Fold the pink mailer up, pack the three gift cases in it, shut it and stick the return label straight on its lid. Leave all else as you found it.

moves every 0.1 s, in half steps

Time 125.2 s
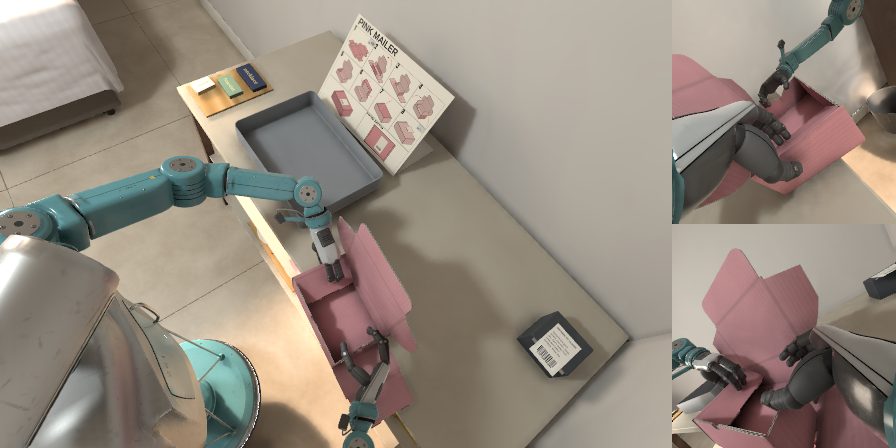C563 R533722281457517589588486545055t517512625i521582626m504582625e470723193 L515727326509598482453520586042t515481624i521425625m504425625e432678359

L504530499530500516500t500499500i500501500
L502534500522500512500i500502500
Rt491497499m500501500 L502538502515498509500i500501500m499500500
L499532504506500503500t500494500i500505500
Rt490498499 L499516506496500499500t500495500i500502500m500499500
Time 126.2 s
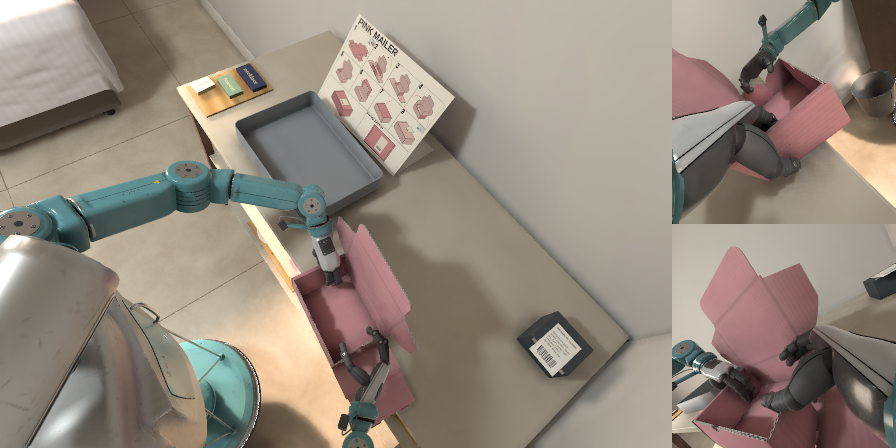C563 R533722281457517589588486545057t514510624i521582626m505582625e470723193 L514735328505599491453510588035t515473624i521424626m504423625e433679356

L499500508489502496500t500496500m500501500
L497500508491502494500t500496500
Rt492501499 L497500508491502494500t500497500m500501500
Rm498500500 L496498509491502496500t500497500m500501500
Rt493501499 L498498510489502496500t500497500
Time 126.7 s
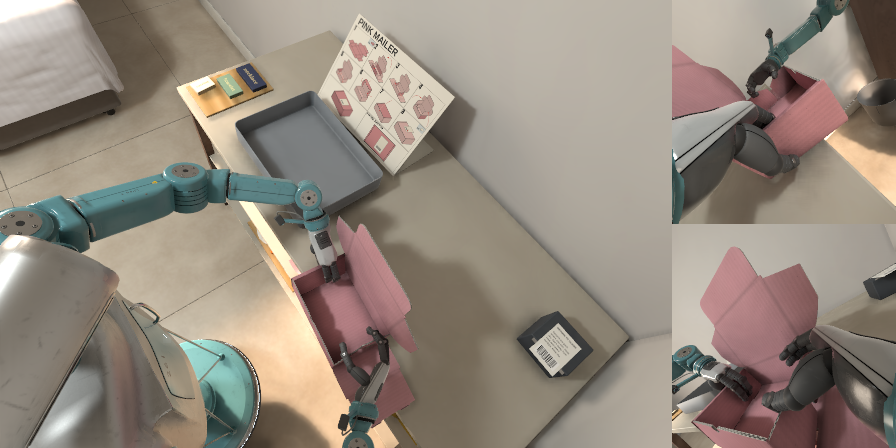C563 R533722281457517589588486545057t514511624i521582626m505582625e470723193 L513735329509598482455520587030t515468624i521423626m504423626e431682357

L499500508t500497500
Rt493501499m498500499 L499502504496500497500t500497500
Lt500497500i500502499
Lt500497500
Lt500497500i500501500
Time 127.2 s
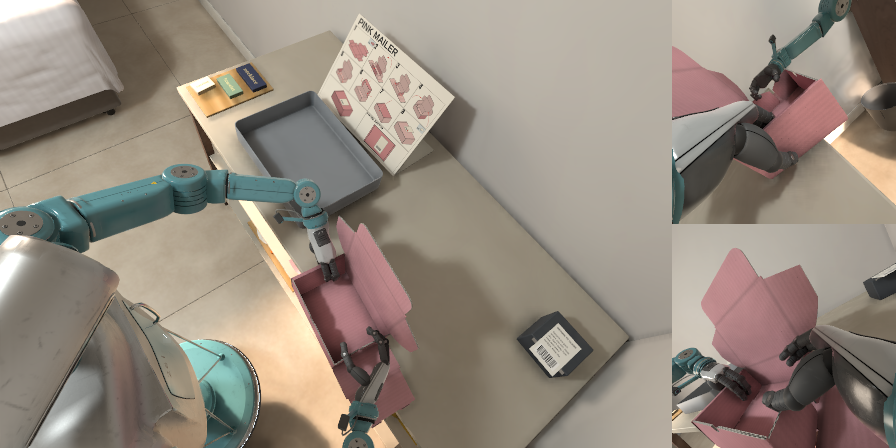C563 R533722281457517589588486545055t515512624i521582626m504582624e470723193 L513735330511597478456525586026t516463624i521422625m504422626e431683357

Rm499500501 Lt500497500
Lt499497500i500501500
Rt493499500 Lt499497500i500501500
L502500502t500500499i500502499
Lt501490496i500509499m500506499
Lt502480491i499516497m500510497
L502498502498500500500t503475488i499520496m500512497
L502498502496500499500
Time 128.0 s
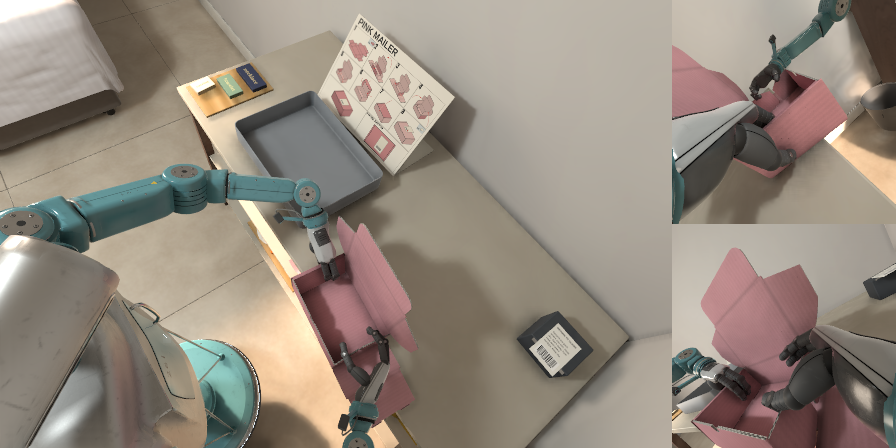C563 R533722281457517589588486545056t515511625i521582626m504582625e470723193 L513735330511597478456524586021t515459623i521424625m504423626e431683357

Rt494501499 L500498502
L500498502496500499500
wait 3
R500512502
hold
Rt494500500
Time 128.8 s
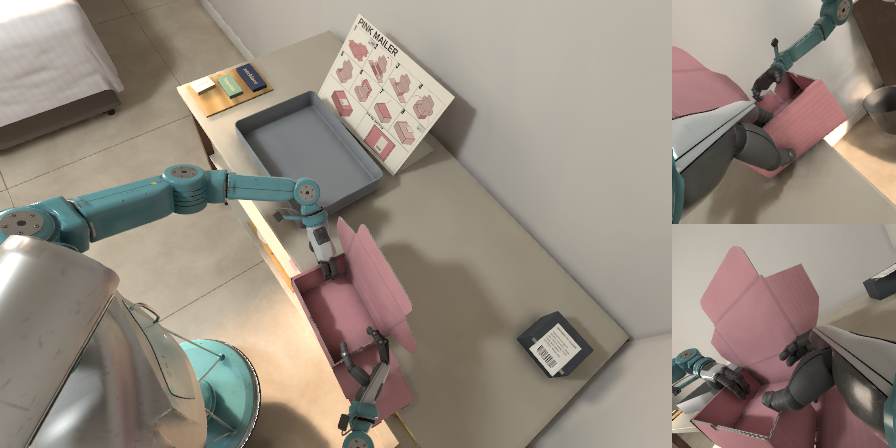C563 R533722281457517589588485545056t515511624i521582626m504582625e470723193 L512734330512596476456527586019t515458623i521424625m504424626e430683357

hold
Lt503479490
Rm499499500 L503498494502500500500t501490496i500508499m500505499
L507496485506498501500t500501500i500499500m500499500
L508496479511498504500
L508500477513500506500e510482500
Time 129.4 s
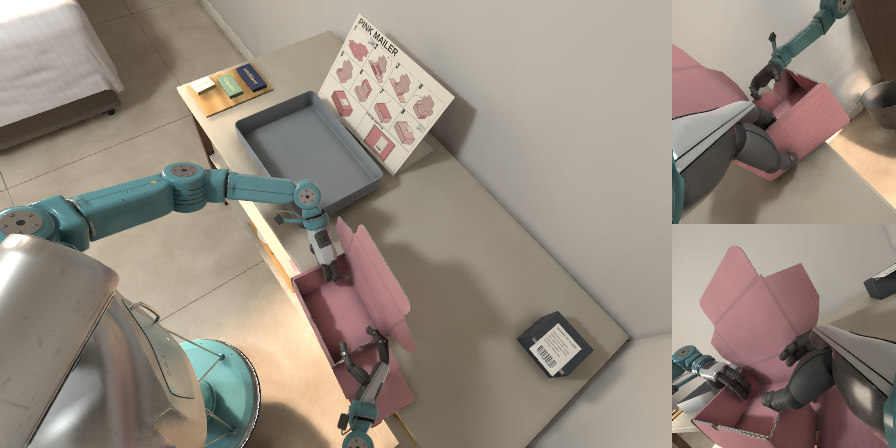C563 R532722281457517589588486545056t515511625i521582626m504582625e470723193 L513734328510598482454521587028t514466625i521423625m504423626e431682357

Rt494501499 L508504481517500507500
L507510485521500510500
L505514487521500510500t501490497
L504518489520502512500t501493498
L504518491513502508500t502486496i500508499m500505499
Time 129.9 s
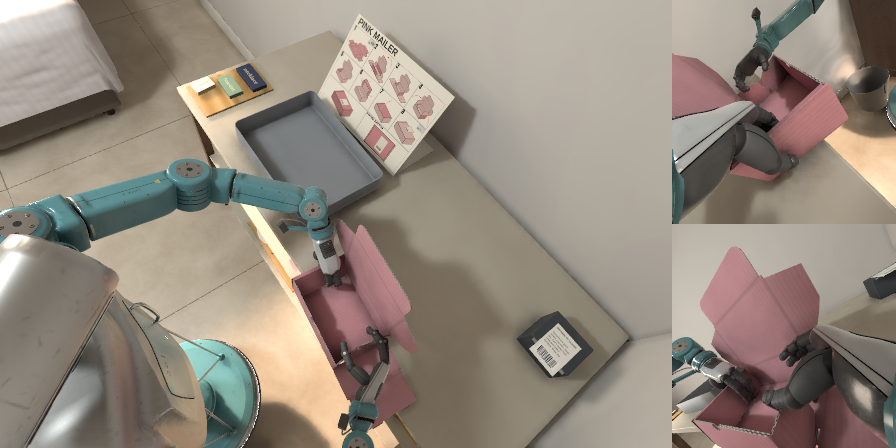C563 R533722281457517589588486545054t516513624i521582626m504582625e470723193 L514736327501600499454502589030t514468625i521423625m504423626e435677356

Lt503476491i500515497m500509498
L501508496498500500500t504467486i499520496m500511497
Rt493498500 L498506498494500497500i499517496
L498506500491500496500
L498504500491502496500m501508498
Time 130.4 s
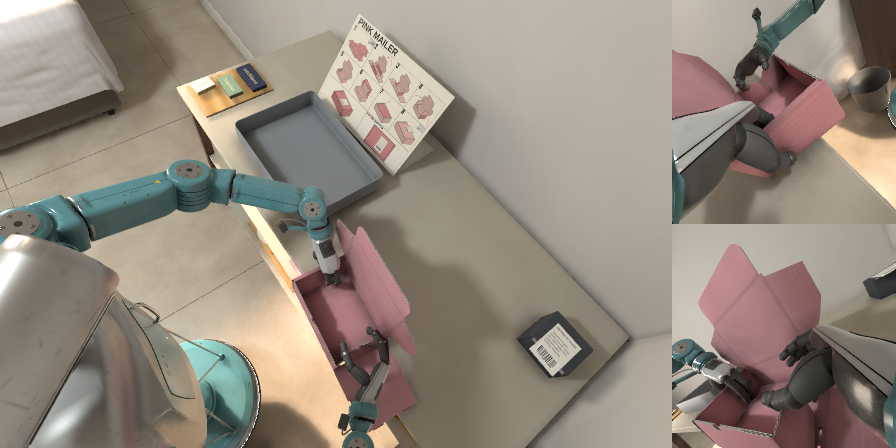C563 R533722281457517589588486545056t516511625i521582626m504582625e470723193 L513736328503600495453505588019t514462623i521429625m504428624e434678356

Rt493499499 L500504500491502496500t504473488
L500504498489500494500t504475488i500515496
L500502498489500494500
L498502498489502494500
Rt493500499m500500499 L499502496491502496500t503479490m500506498
